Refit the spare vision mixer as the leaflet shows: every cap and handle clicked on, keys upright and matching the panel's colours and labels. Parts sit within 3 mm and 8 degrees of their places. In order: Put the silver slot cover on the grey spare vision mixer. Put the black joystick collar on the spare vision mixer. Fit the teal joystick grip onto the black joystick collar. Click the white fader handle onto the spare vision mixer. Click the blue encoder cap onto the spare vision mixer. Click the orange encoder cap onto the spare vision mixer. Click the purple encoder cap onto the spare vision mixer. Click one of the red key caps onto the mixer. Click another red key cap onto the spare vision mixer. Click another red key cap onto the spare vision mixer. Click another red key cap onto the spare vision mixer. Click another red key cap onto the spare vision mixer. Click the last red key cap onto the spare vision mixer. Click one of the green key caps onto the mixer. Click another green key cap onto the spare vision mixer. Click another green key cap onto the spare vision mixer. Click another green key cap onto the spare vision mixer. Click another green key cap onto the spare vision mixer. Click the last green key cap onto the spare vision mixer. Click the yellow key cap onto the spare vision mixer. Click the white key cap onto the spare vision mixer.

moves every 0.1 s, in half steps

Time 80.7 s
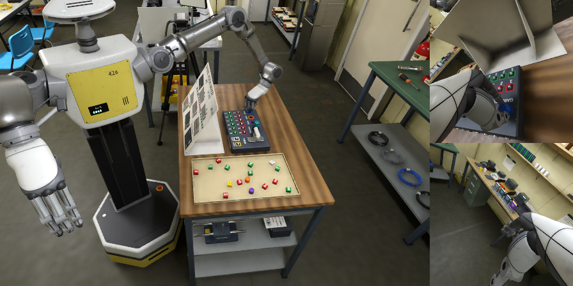C544 R430623325500600500557500418104t509490633i525612635m507613635r489613631e337609336 L559713536497600499579503561005t516463634i517432635m507451568r489454560e526601551

Lt502466484
L499496501t502466484
Lt502466484
Lt502466484i507536482
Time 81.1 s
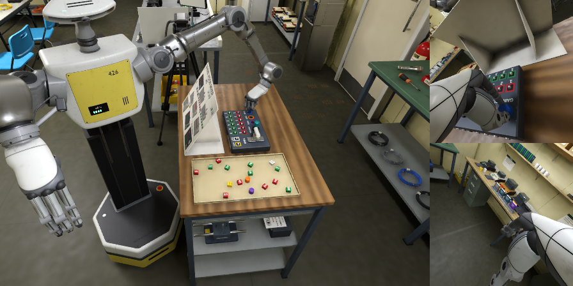C544 R430623325500600500557500418104t509490633i525612635m507613635r489613631e337609336 L559713536497600499579503561005t516463634i517432635m507451568r489454560e526601551

Lt502466484
Lt502466484
Lt501474489i505528488
Lt500491497i501510497
L497498500t500501500i501500500
Li500499500
L497496500t500501500
